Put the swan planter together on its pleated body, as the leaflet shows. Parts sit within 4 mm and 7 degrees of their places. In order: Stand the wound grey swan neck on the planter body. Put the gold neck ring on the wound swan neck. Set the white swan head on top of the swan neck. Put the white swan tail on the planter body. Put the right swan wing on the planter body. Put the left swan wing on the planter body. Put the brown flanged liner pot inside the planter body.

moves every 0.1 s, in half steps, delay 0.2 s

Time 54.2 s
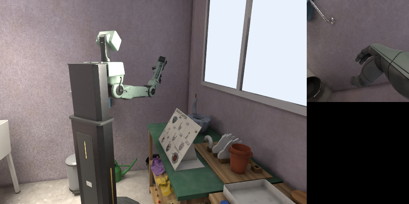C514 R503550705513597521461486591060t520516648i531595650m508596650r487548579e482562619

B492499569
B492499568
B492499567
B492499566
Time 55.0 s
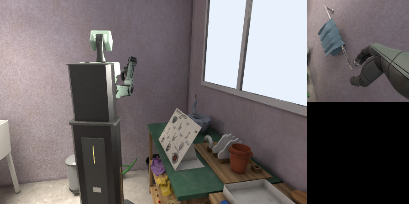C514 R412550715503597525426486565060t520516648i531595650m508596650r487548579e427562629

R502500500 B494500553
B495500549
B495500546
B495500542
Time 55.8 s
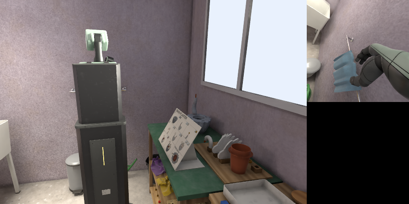C514 R353550700496597525410486541060t520516648i531595650m508596650r487548579e393562622

B498500518
R502500501 B499500513
B499500507
R502500501
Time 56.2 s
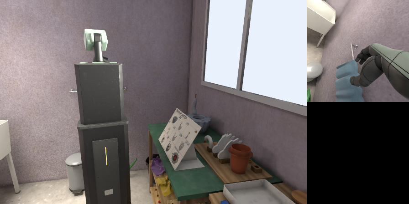C514 R340550694494597525407486535060t520516648i531595650m508596650r487548579e387562620

B497500495
B492500486
B486500477
R505496496 B481500470
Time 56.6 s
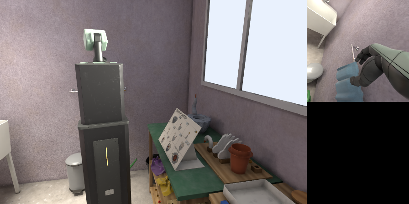C514 R341550694494597524407486535060t520516648i531595650m508596650r487548579e389562618

R506496496 B477501462
B473501455
B470501451
B467502446
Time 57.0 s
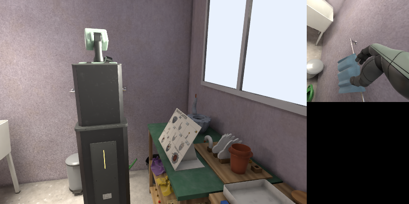C514 R364550692497597525412486544060t520516648i531595650m508596650r487548579e405562611

R501498498 B464502440
B461502439
B460502437
B460502434
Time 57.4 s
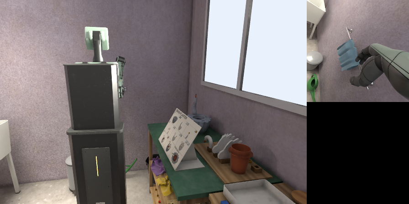C514 R401550684501597525420486559060t520516648i531595650m508596650r487548579e429562597

B460503434
B460503435
B461502439
B464502443
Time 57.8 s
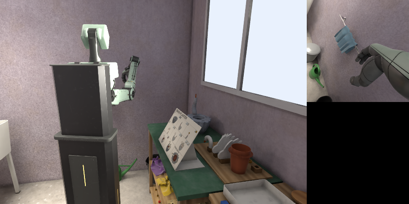C514 R443550666506597524434486574060t520516648i531595650m508596650r487548579e452562575

B467502446
B470502451
B473501458
R498500502 B477501464
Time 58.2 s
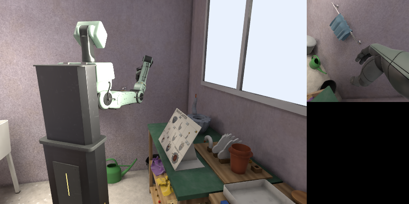C514 R471549646510597523446485583060t520516648i531595650m508596650r487548579e464562558

B482501471
B487501478
R499502504 B492501487
R497502505 B497500494
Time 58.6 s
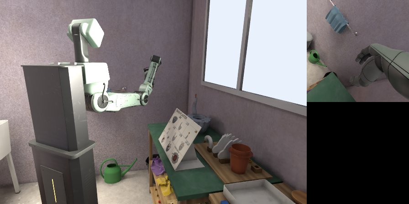C514 R491549628512597522457485589060t520516648i531595650m508596650r487548579e474562541

R497502503 B501500494
B504500487
B508500477
R506500498 B511500469
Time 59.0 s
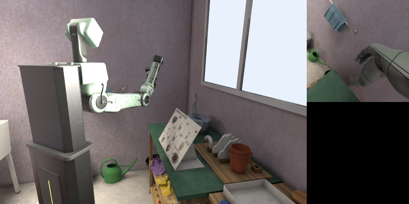C514 R494549626513597522459485590060t520516648i531595650m508596650r487548579e475562540

B514500461
B516500454
R502500499 B518500447
B520499442
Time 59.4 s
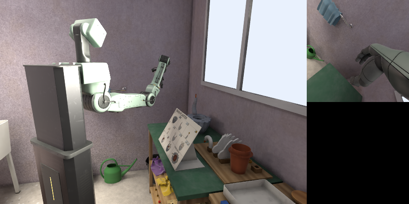C514 R512549622515597520466486593060t520516648i531595650m508596650r487548579e486562538

B522499438
B523499436
B523499434
B523499432
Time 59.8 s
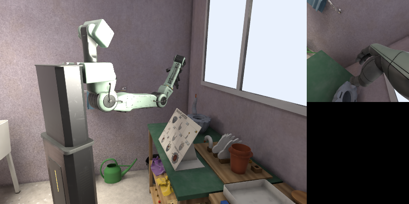C514 R547549610518597518483486597060t520516648i531595650m508596650r487548579e506562532

R500498497 B523499433
B523499435
B521499438
B520499442
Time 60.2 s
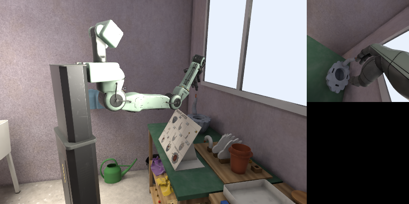C514 R588549586521597513504486599060t520516648i531595650m508596650r487548579e534562517

B518499449
B515499456
R497500500 B513499463
R496498502 B510499472
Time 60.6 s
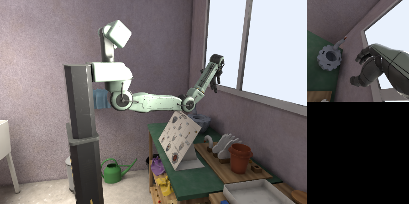C514 R612550565523597510519485597060t520516648i531595650m508596650r487548579e546562507

B507499482
R498500503 B504500491
R495500504
hold
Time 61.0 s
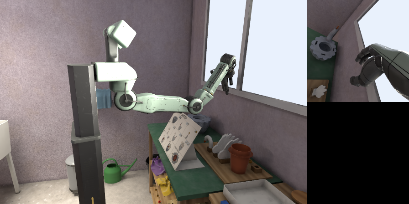C514 R626550550524597508528485595060t520516648i531595650m508596650r487548579e555562498

hold
R501498498
hold
hold
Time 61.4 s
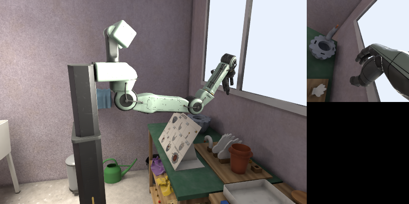C514 R626550550524597508528485595060t520516648i531595650m508596650r487548579e554562498

hold
R498500503 B500500499
R495500508500498500500 B500500496
R493500515 B500500492
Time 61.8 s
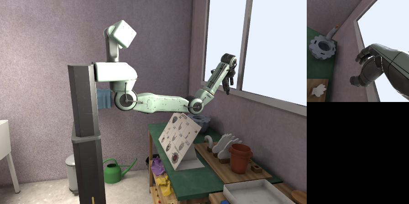C514 R626549551524597508528486595060t520516648i531595650m508596650r487548579e554562499

R492500516500498500500 B500500489
R491500518500496500500 B500500486
R487500525500496500500 B500500483
R484498530500496500500 B500500481
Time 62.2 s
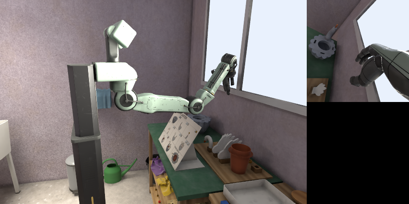C514 R627550549524597507529486595060t520516648i531595650m508596650r487548579e555562498

R482498536500494500500 B500500479
R480500539500494500500 B500500478
R478500545500494500500 B500500479
R477500549500492500500 B500500480
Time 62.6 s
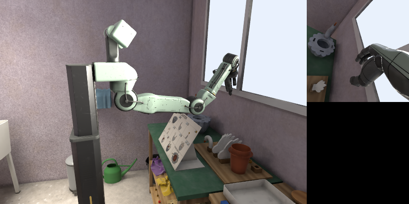C514 R628549545524597507531486594060t520516648i531595650m508596650r487548579e556562495

R478500549500492500500 B500500481
R479500545500492500500 B500500483
R480500544502492501500 B500500486
R482500540502494501500 B500500489
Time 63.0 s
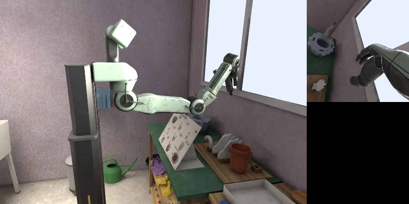C514 R629549544524597506531486594060t520516648i531595650m508596650r487548579e556562494

R483500534500496500500 B500500493
R487500527500496500500
R488500523500496500500
R493498517
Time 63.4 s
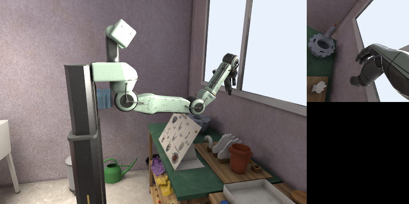C514 R627550548524597507530486594060t520516648i531595650m508596650r487548579e555562496

R496498509
R498500506
hold
R500500500500498500500
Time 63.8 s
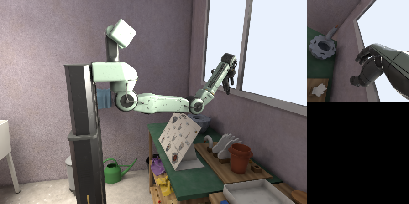C514 R626549550524597507529486595060t520516648i531595650m508596650r487548579e555562497

hold
hold
Ri500501500
Rt500496501i498506501m499492497
Rt500486502i495514502m498471481
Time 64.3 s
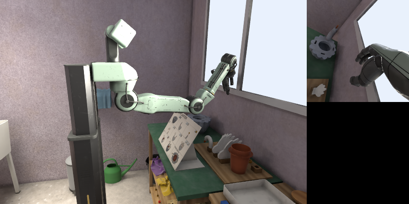C514 R626549551524597508528486595060t520516648i531596650m508596650r487548579e555562497

Rt500481501i494522500m499460458
Rt500480499i493518499m501470451
Rt500484497i493514497m502487464
Rm501499485
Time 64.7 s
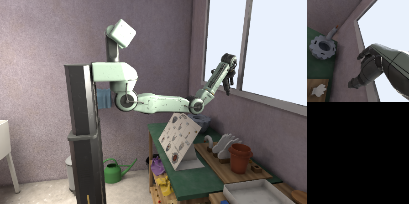C514 R626549551524597508528486595068t520499650i525615651m507559617r487548579e555562497

Rm500499493
hold
Rm500499498
hold
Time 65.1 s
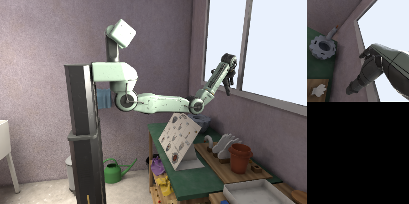C514 R626549551524597508528486595082t519487647i519624649m508552590r487548579e555562497

R504510491502496501500t500509501i500496501
R511526474504486502500t500512501i500493501
R519546454506478502500t500513501i500491501
R524562436507474505500t500511500i500493499
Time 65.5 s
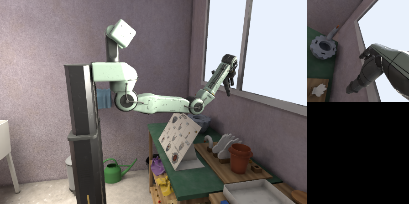C514 R626551549523597509525485596074t520492648i520620650m508552590r487548579e555562496

R525572428507472505500t500511500
R524572430507474505500t500510499i500499498
R524572432505478504500t500510492i500497499
R522572431503482503500t501511485i500493500
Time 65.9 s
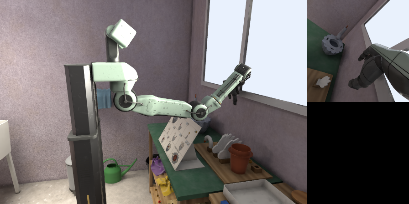C514 R632567534517597518504481598052t520509648i520609650m508552590r487548579e558567482

R520572430501488503500t502509483i500490495
R520574430499492502500t501504490i500490490
R519576432497494501500t501504495i501491485
R518576436496498500500i502492486
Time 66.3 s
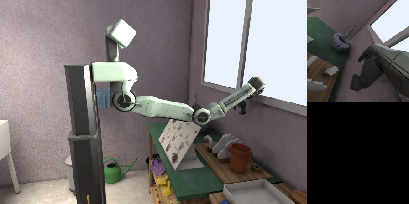C514 R637583519513597522494479598034t522522631i520597645m508552590r487548579e558570471

R518578440496502500500t501505498i500499502
R519580443494506500500t501509497i500495505m500500497r500500498
R519582447492512499500t500499499i501498495m500501500r500500501
R520586452493514497500i501500492m500500501r500500501
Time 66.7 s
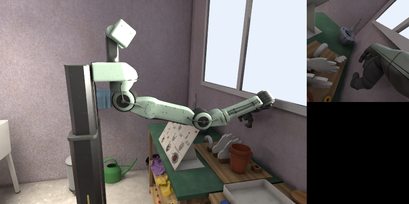C514 R640598507513597519494481598027t522526629i521592638m508552590r487548579e558572466

R521588459491518496500i501502494
R523588466488522497500t500502500i500500501m500500499
R521576474488520497500t501509498i501492500m500500496r500500497
R518556483491516496500t500499501i500501500m500500501r500501500
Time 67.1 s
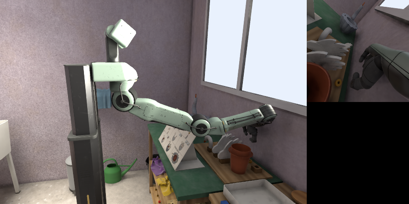C514 R646620495516598510508489599026t522525628i522589631m508552590r487548580e555582462

R510534491494512498500t500501500i500498497m500499500r500500499
R505514498t499495502i499503499m500500502r500500502
R502504501499502497500t500497500
Ri500501500r500500501
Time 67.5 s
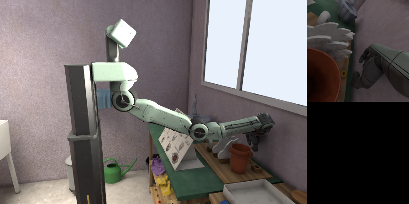C514 R648629492517598504516493598022t522528628i522587630m508552589r487549579e553585462

Rt500499500
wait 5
R500498500
hold
hold
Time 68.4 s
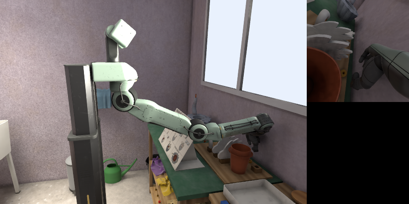C514 R648629493518598504517493598026t522525629i522588630m508552589r487549580e553586462

hold
R498524499
R498550499
R500564500
R503564499500500500500
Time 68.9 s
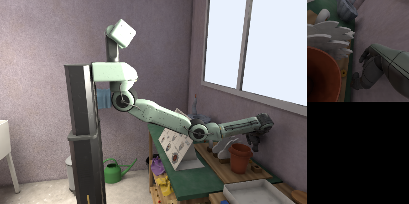C514 R648633492518598504517493598026t522525629i522588630m508552589r487549580e552588462

R500564500
R498562499
R500550500
R500536500
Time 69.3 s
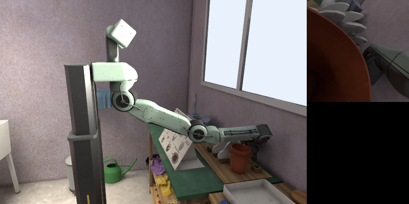C514 R648647492518598504517493598026t522525629i522588630m508552589r487549580e552587462

R500518500
hold
hold
Rt500502500i500499500
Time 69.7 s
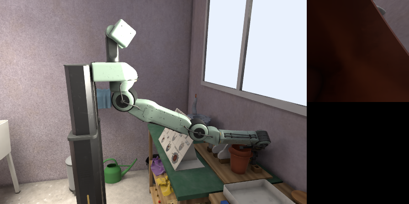C514 R648653492518598503517494598026t522525629i522588630m508552589r487549580e553585462

R502506501t500505500i500495500
hold
Rt500504500i501495500
Ri501495500
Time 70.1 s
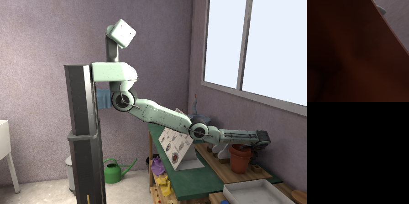C514 R648653492517598503516494598023t522527629i522586630m508552589r487549580e553585462

Rt500502500i501495500
Rt500502500i500496501
Rt500503500i500496501
Rt500499500i500499500
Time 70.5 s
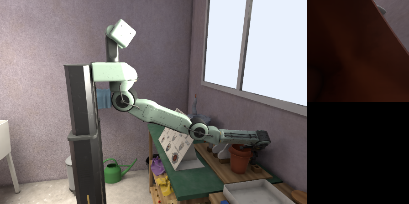C514 R648653492517598503516494598015t522531629i523579630m508552589r487549580e553585462

Rt500501499i500498498m500500499r500500499
Rt501503498i501496497m500500496r500500496
Rt501505498i501495498
Rm500500496r500500496
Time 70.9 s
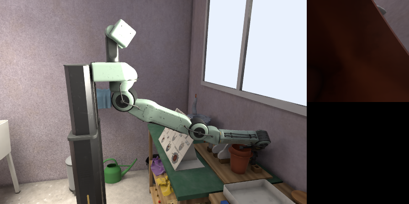C514 R648653492517598503517494598013t522532628i523577630m508552588r487549578e553585462

R500502500t500505498i501494498m500500496r500500497
R500484500m500500496r500500497
R500462500m500500496r500500497
R498444499503498499500m500500496r500501497
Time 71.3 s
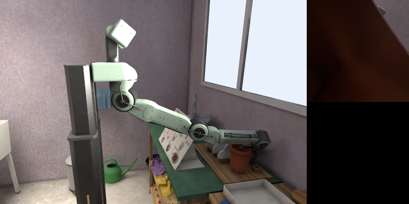C514 R648652492518598503517494598012t523533629i524577630m508552583r487549574e553586462

R494436500502496501500
R491420501502490501500m500500497r500501497
R487404501504484500500
R484394502504482500500t499504498m500501498r500501498
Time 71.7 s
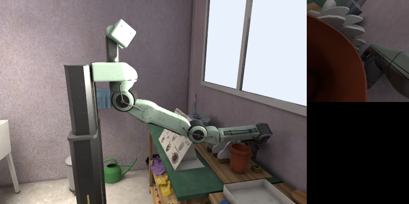C514 R647640492518598505514493599012t523534629i524577630m508552579r487550571e552588461

R484392507504484500500
R484392513504486502500m500501499r500502499
R482392518504486502500
R481392525504486502500
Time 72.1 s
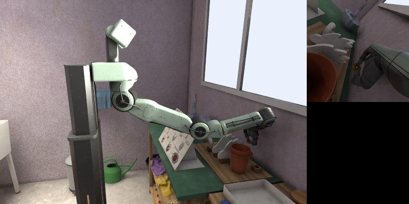C514 R644614494518598511501489599013t522534629i524577630m508554576r487551568e555581461

R481394531504488502500
R482396538504490502500
R481400542504490502500
R480402548502492501500
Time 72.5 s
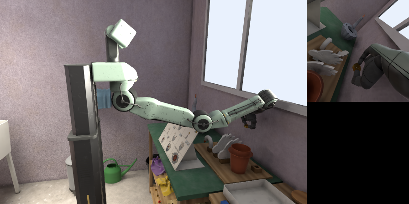C514 R639590501517597515492486599013t522534629i524577630m508554576r487552568e558571463

R479406556502494501500
R479412563504496502500
R478418569
R480422576
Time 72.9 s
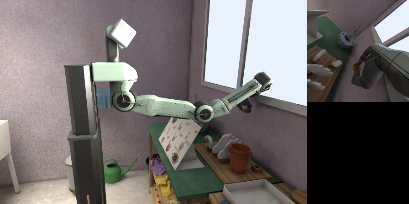C514 R635570513516597517487485598013t522534629i524577630m508554576r487552568e560561470

R478428580
R478436586503500499500
R478444590503502499500
R476450594502504501500
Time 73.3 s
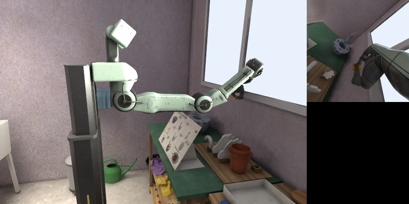C514 R631555528516597518487484598013t522534629i524577630m508554576r487552568e561553477

R475456598503506499500
R475466602501506498500
R475472604501508498500
R475480604501510498500
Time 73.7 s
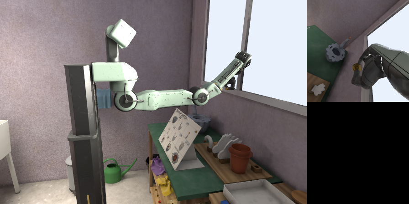C514 R625545549517597518490483598013t522534629i524577630m508554576r487552568e559547490

R474488606501510498500
R471496607500512500500
R471502607500514500500
R471508607501514498500
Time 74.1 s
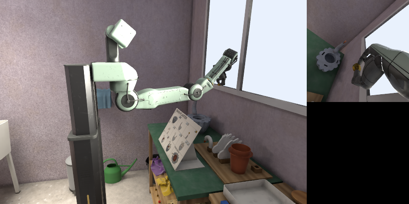C514 R619541575518597516499484599013t522534629i524577630m508554576r487552568e552542508

R470516604501516498500
R469524602499518497500
R469532602499518497500
R468538599499520497500
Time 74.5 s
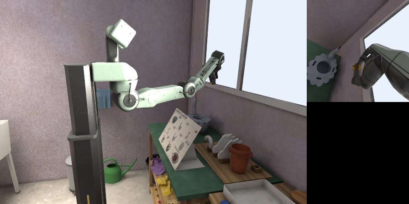C514 R612545599520597513511485598013t522534629i524577630m508554576r487552568e544542522

R465544596499522497500
R464550593498524499500
R464558589498524499500
R462562582499524497500
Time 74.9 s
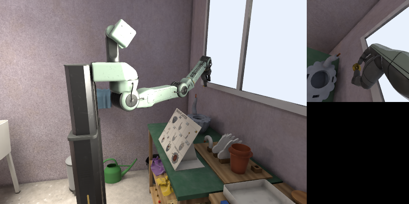C514 R606552617522597509524486596013t522534629i524577630m508554576r487552568e537544531

R464564572498524499500
R472554553498520499500
R481536531499514497500
R489522515501508498500
